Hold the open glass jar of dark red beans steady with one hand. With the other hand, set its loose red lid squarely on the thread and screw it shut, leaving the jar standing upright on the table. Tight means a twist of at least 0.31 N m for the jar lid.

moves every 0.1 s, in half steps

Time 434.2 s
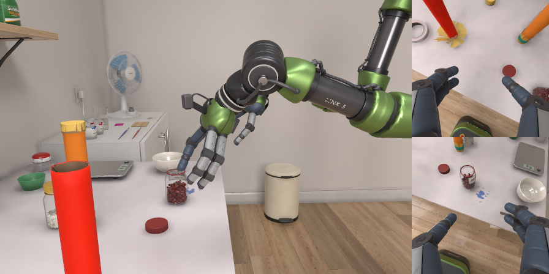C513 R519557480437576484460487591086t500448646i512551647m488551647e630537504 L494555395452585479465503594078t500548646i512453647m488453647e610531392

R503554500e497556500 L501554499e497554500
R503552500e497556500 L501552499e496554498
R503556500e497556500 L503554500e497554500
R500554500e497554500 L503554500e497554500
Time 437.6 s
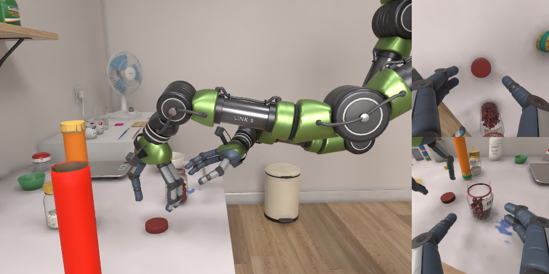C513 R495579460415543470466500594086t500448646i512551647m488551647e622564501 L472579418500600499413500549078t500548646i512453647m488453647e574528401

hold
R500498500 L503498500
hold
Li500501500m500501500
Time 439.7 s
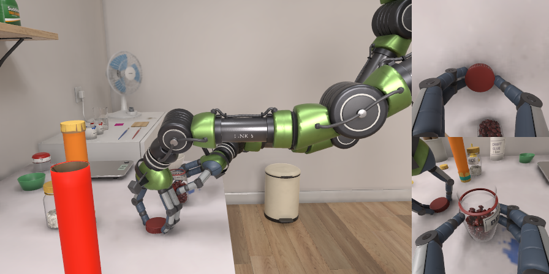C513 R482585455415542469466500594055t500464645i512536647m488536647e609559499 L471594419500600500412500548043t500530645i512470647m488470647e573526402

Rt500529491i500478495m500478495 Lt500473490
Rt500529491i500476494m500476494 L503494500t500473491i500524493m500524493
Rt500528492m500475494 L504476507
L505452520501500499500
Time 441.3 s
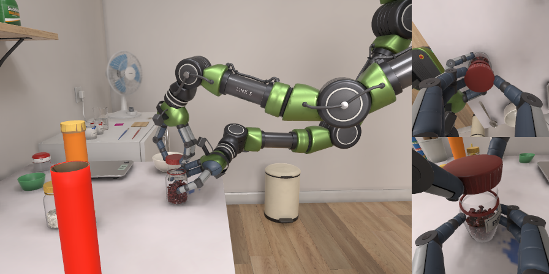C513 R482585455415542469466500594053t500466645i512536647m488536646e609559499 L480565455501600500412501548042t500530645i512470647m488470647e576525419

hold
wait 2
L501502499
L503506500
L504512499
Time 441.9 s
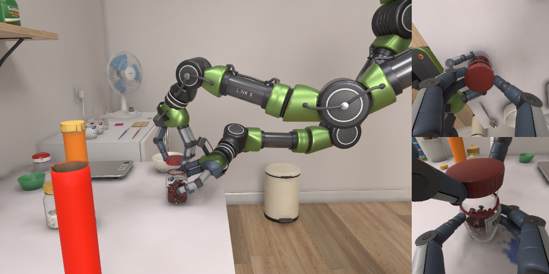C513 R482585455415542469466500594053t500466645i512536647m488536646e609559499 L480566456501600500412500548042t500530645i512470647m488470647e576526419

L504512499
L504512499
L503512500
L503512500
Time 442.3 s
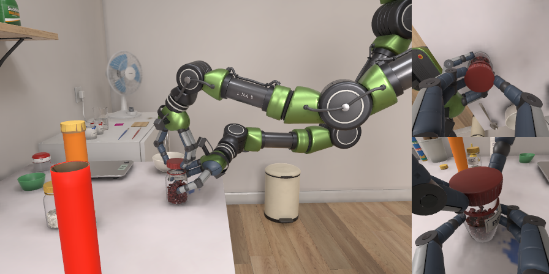C513 R482585455415542469466500594053t500466645i512536647m488536646e609559499 L480568456501600500412500548042t500530645i512470647m488470647e577526419

L501512499
L501510499
L501510499
L503510500
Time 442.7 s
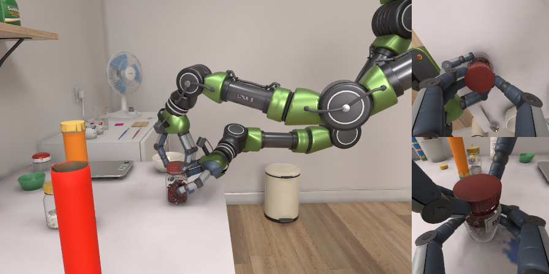C513 R482585455415542469466500594053t500466645i512536647m488536646e609559499 L480570456501600500412501548043t500530645i512470647m488470647e577527419

L503508500500500503500
L501498499500500500500
hold
L501498499500500500500
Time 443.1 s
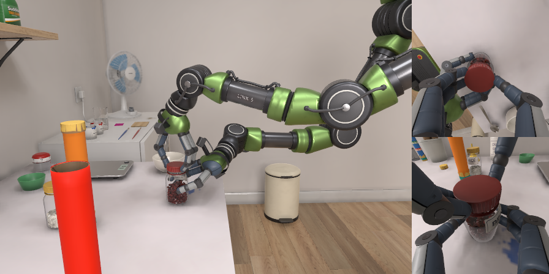C513 R482585455415542470466500594053t500466645i512536647m488536646e609559499 L480570456501600500412501548042t500530645i512470647m488470647e577526419

hold
hold
hold
hold
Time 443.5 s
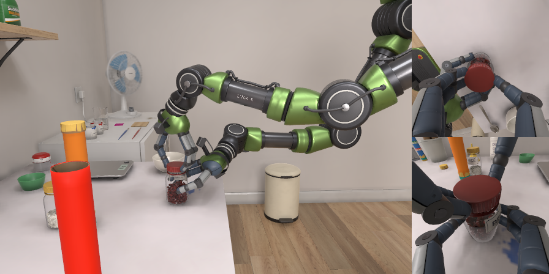C513 R482585455415542470466500594053t500466645i512536647m488536646e609559499 L480570456501600500412501548042t500530645i512470647m488470647e577526419

L503498500501506501500
L503500500500536503500
L503500500500572503500
L503502500500600503500
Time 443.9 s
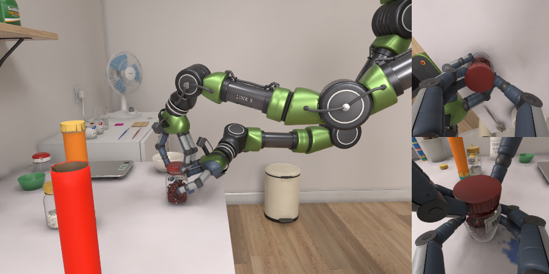C513 R482585455415542470466500594053t500466645i512535647m488536646e610559499 L481570456500600499420501561042t500530645i512470647m488470647e576526418

L503502500501612501500
L503502500501614501500
L503500500503610500500
L503500500503584500500
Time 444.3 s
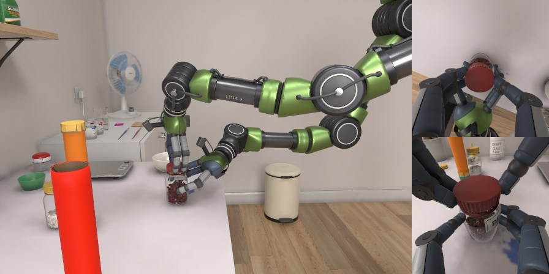C513 R481585455415542470467500594053t500466645i512535647m488536646e609559499 L480570456499600498470502595042t500530645i512470647m488470646e570516416

L504500502503552500500
hold
hold
hold
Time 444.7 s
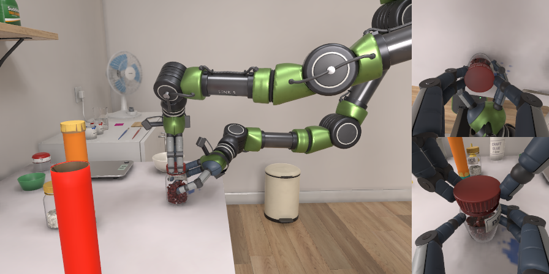C513 R481585455415543470467500594053t500466645i512536647m488536646e609559499 L480570456499600499492501600042t500530645i512470647m488470646e566508416

L504500499
hold
hold
L504498499500500500500
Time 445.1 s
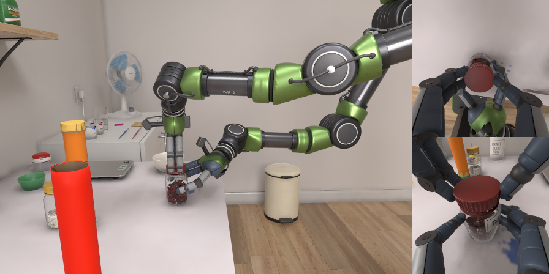C513 R481585455415543470467500594053t500466645i512536647m488536646e609559499 L480570456499600499492501600042t500530645i512470647m488470646e566508416

hold
hold
hold
L504498499500500500500t500474491i500524492m500524492
hold
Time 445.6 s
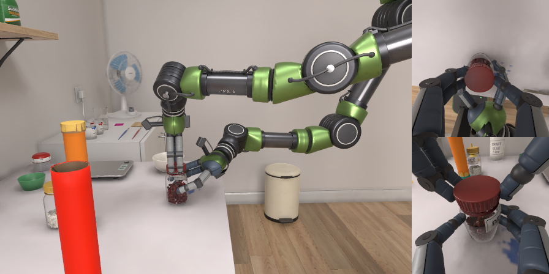C513 R481585455415543470467500594053t500466645i512536647m488536646e609559499 L480570456500600498492502600042t500530645i512470647m488470646e566507417

hold
hold
L504498499501498501500t500478493i500521494m500521494
L506500500503496503500t500491498i500509498m500509498
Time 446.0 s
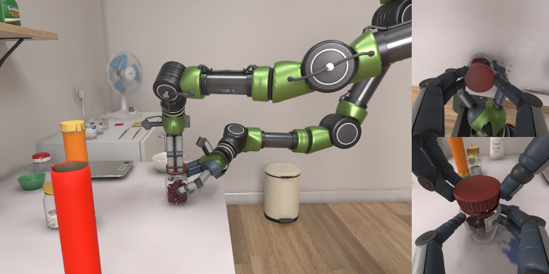C513 R481585455415543470467500594053t500466645i512536647m488536646e609559499 L480570456500600498492502600042t500530645i512471646m488470646e566507417

L506500500503492503500t500501500i500499500m500499500
L506500500503486503500t500502500i500498500m500498500
L504500499501462507500t500503500i500497500m500497500
L504500499500436511500t500503500i500497500m500497500
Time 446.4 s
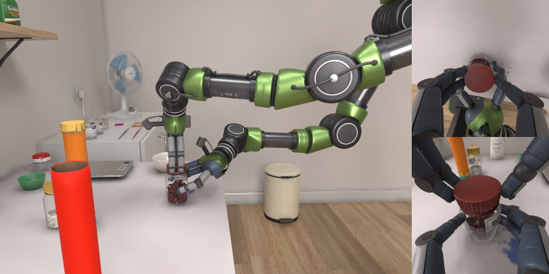C513 R482585455415543469466500594053t500466645i512536647m488536646e609559499 L480570456498600499484501599048t500533645i512468647m488467646e568513416

L506500500495414515500t500503500i500497500
L507496502494402517500
L506496503493398518500t500501500i500498500
L504496504490398518500m500499500
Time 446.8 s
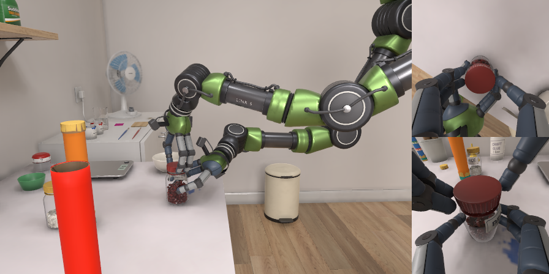C513 R482585455415542469466500594053t500466645i512535647m488536646e609559499 L481571456492599493439501579053t500535645i512465646m488466646e577528418

L501496504491422514500t500501500
hold
L501498501498480504500
L503498500t500501501
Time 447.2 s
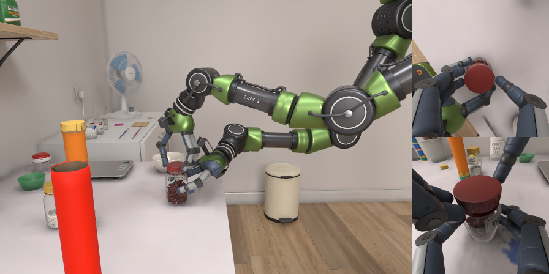C513 R482585455415542469466500594053t500466645i512535647m488536646e609559499 L481570456490599486416499554054t500536645i512465646m488465646e580530422

hold
hold
Lt500495500i500505500m500505500
L501498499500502500500
L501498499500506500500t500495500
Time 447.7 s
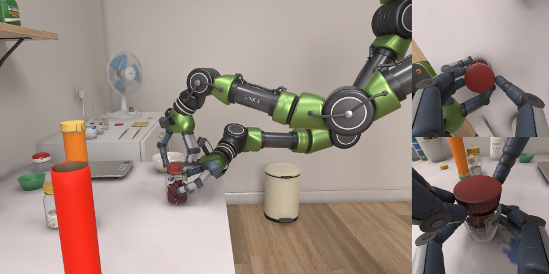C513 R482585455415542469466500594053t500466645i512536647m488536646e609559499 L481570456490598486416499554049t500534646i512467647m488468646e581530422

L503498497500516500500t500498500i500501500m500501500
L503498497497546500500t500490498i500508499m500507499
L506500497497582500500t500480494i500516497m500515497
L506500497499610501500t500472490i500522494m500521494
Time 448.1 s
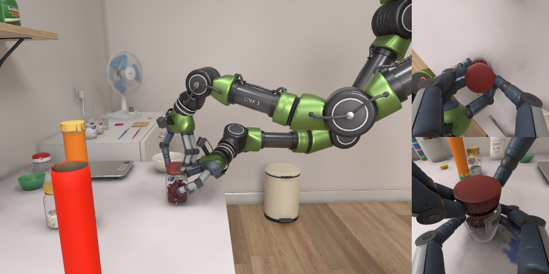C513 R482585455415542469466500594053t500465645i512535647m488536646e609559499 L481570456487598487428500569044t500531645i512469647m488470646e580531420

L504498496500624500500t500475491i500520494
L504498496501628501500t500476492m500520495
L503498497501628501500t500478493i500519495m500518495
L503498497503622500500t500479494i500518496m500517496
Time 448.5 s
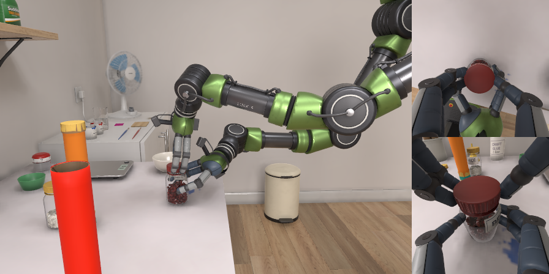C513 R482585455415542470466500594053t500465645i512535647m488536646e610559499 L481571456482598497488501599043t500530645i512470646m488470646e576527416

L503498497501616499500t500480494i500517496
L503496497501592499500t500481495m500516497
L504496499501558499500
Li500516496
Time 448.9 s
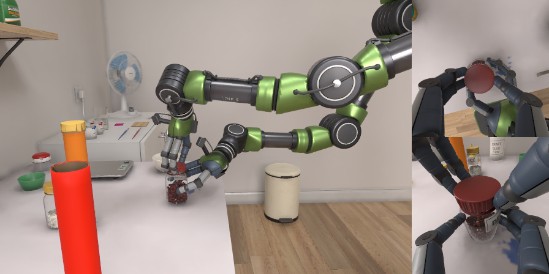C513 R481585455415543470467500594053t500465645i512535647m488536646e609559499 L481571456483598507540500592043t500530645i512470647m488470646e568513414

Lt500482495
Lm500516496
hold
Lt500486497i500512498m500512498
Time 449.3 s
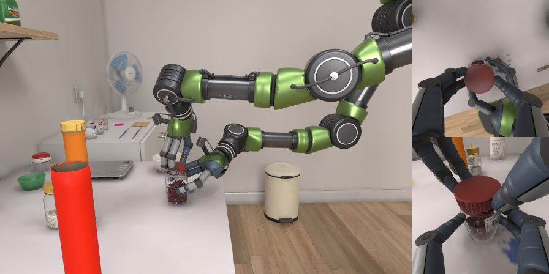C513 R482585455415543470467500594053t500466645i512535647m488536646e610559499 L481571456484598508544500590043t500530645i512469647m488470646e567511414

Lt500495499i500504499m500504499
L504496499501498501500t500501500i500499500m500499500
L504498499501494501500t500502500i500498500m500498500
L504498499501484501500t500503500i500497500m500497500
L503498500500452500500t500503500i500497500m500497500
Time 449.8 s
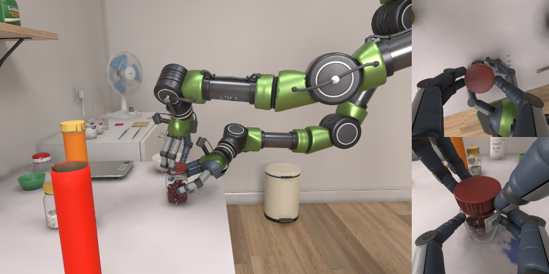C513 R482585455415543469466500594053t500465645i512535647m488536646e609559499 L481571456483598507541500591048t500533645i512467647m488467646e568513414

L504498502500418500500m500497500
L503500503501390499500
L504498504503378500500t500501500m500499500
L503498503503374500500t500501500
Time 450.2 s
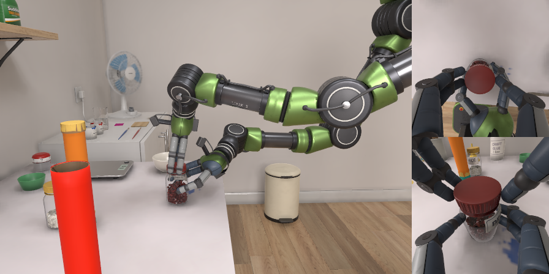C513 R482585455415542469466500594053t500465645i512535647m488536646e609559499 L481571455482598498491500600053t500535645i512465647m488465646e575526415

L501498504501374501500
L501498504501372501500t500501500
L500496506503380503500
L500496503503412503500
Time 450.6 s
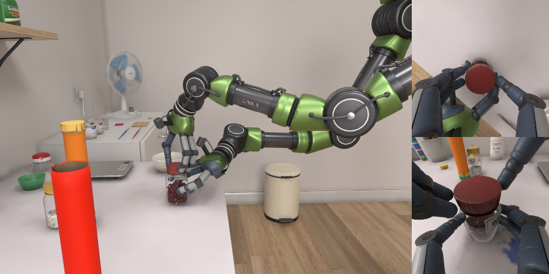C513 R482585455415542469466500594053t500465645i512535647m488536646e609559499 L481571456488599488429500571054t500536645i512465647m488465646e580531420

L500496503501450504500
hold
hold
L503498497500498500500
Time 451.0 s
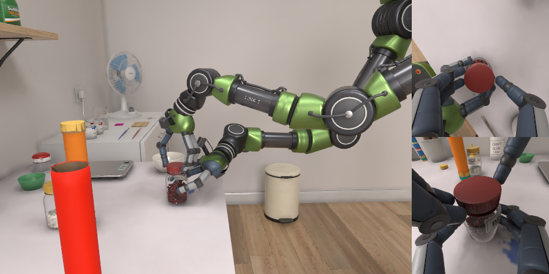C513 R482585455415542469466500594053t500465645i512535647m488536646e609559499 L481571456489598486416498554054t500536645i512465647m488465646e581530422

hold
hold
L501498499500502500500t500496501i500505500m500505501
hold
L501498499500506500500t500495500i500505500m500505500
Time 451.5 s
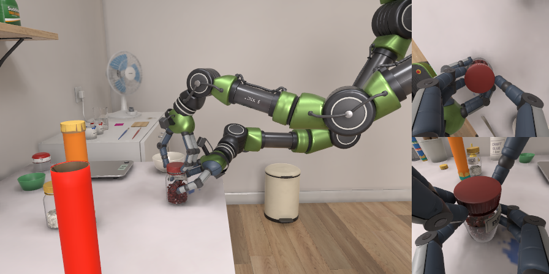C513 R482585455415542469466500594053t500465645i512535647m488536646e609559499 L481571456489598486416499554048t500533646i512468647m488468647e581530422

L503498500500514500500t500499500i500501500m500501500
L504498499500546500500t500490497i500508498m500508498
L506500497499582499500t500480494i500516496m500516496
L504500496499610501500t500474491i500521494m500520494
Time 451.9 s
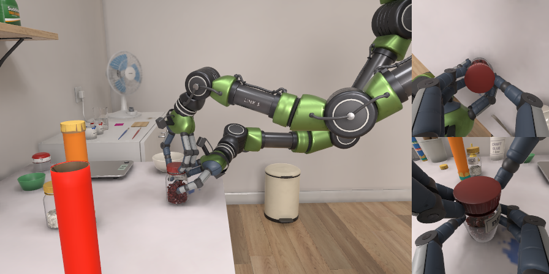C513 R482585455415542469466500594053t500465645i512535647m488536646e609559499 L481571456487598488433500575044t500530645i512469646m488470646e581531420

L504498496499624501500t500477492i500519495
L504498496501628501500t500477493i500520495m500519495
L503496497500628500500t500478493i500519495m500518495
L503496497503622500500t500479494i500518496m500517496
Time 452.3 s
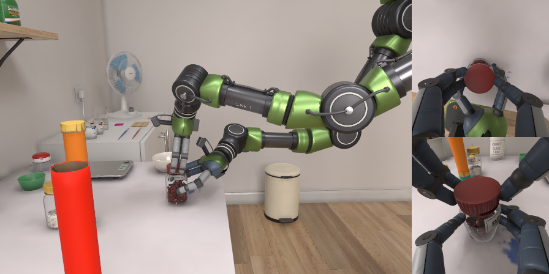C513 R482585455415543470467500594053t500465645i512535647m488536646e609559499 L481571456482598498496501600043t500530644i512470646m488470646e576527416

L503496497501616499500
L503496497503592500500t500480494
L504496499501558499500i500517496
Lt500481495m500516496
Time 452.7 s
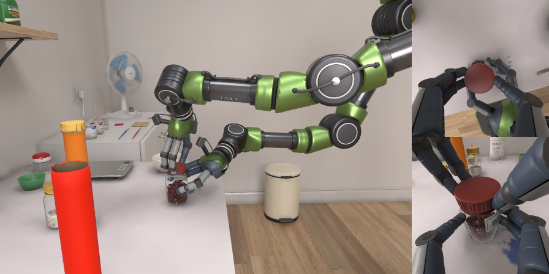C513 R481585455415543470467500594053t500466645i512535647m488536646e609559499 L481571456483598508542500591043t500530644i512469646m488470646e568513414

L506496500500510500500
hold
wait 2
Lt500486496i500512497m500512497
L504496499500498500500t500495499i500504499m500504499
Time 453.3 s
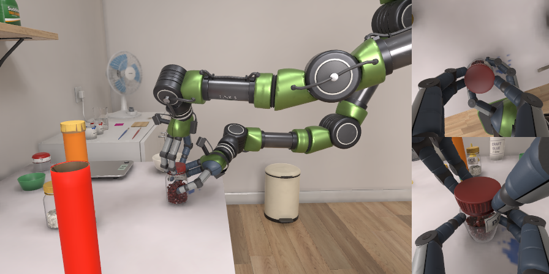C513 R481585455415543470467500594053t500466645i512535647m488536646e609559499 L481571456483598508544500590043t500530645i512470646m488470646e567511414

L504496499500494500500t500501500i500499500m500499500
L504496499500484500500t500502500i500498500m500498500
L503498500500454500500t500503500i500497500m500497500
L504498502501420501500t500503500i500497500m500497500
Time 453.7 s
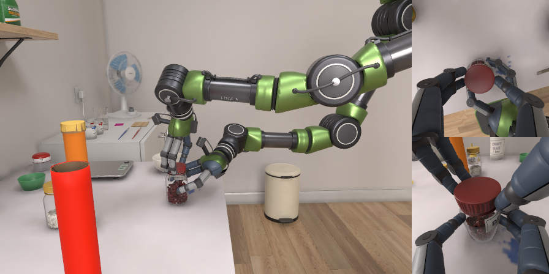C513 R482585455415543469466500594053t500465645i512535647m488536646e609559499 L481571456483598506536501593049t500533645i512467647m488467646e568515414

L504498502503394500500
L506498503503382500500
L503498503503378500500t500501500m500499500
L501498504501378501500m500499500
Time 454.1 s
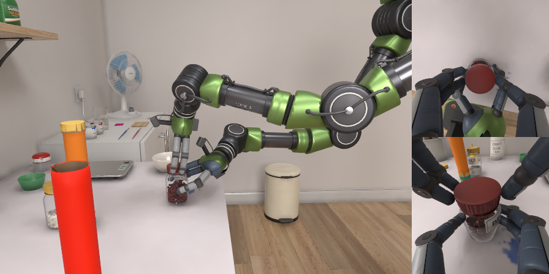C513 R482585455415542469466500594053t500465645i512535647m488536646e609559499 L481571456483598496476500597052t500535645i512465647m488466646e577528416

L501498504501376501500t500501501
L500496506503384503500
L500496503503414503500
L500496503t500501500
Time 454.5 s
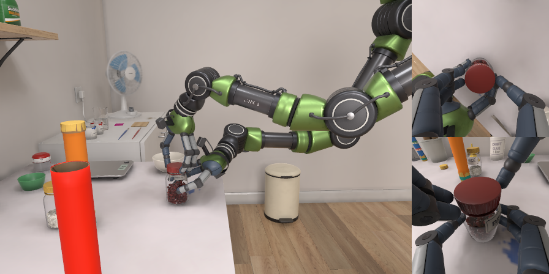C513 R482585455415542469466500594053t500465645i512535647m488536646e609559499 L481571456488598487423499564054t500536646i512465647m488465646e581531421

hold
hold
hold
hold
Lt500495500i500505500m500505500
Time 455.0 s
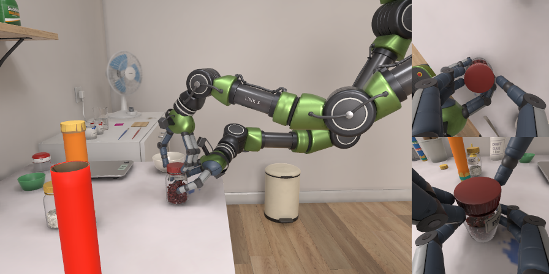C513 R482585455415542469466500594053t500465645i512535647m488536646e609559499 L481571456489598486418499558055t500537645i512465647m488465646e581531422

L503498497500504500500
Lt500495500i500505500
L501498499500506500500t500495500i500499500m500505500
L503498500500510500500t500495499i500504499m500503499
